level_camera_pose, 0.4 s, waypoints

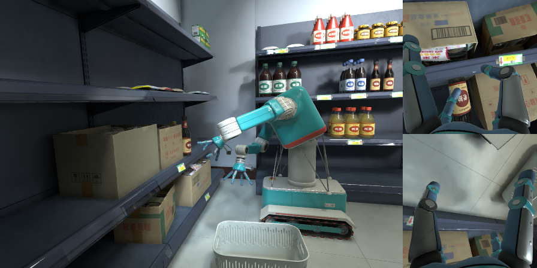R 206 511 1431, -20 93 -30, -52 -37 -77, 126, tips 0 -73 123, 95 0 110, 0 72 123, -95 0 110. L 17 298 1394, -79 61 3, 27 39 -88, 56, tips 0 35 123, 96 0 108, 0 -34 123, -92 0 113. Camera 772, -1 13 99, 100 4 0
R551628608480593470448463423126t500500500i500500500m500500500r500500500 L504574598421561503527539412056t500500500i500500500m500500500r500500500

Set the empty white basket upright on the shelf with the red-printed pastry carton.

Ri502500499r498500499 L515601584424565496551556435056m500500499r496500497
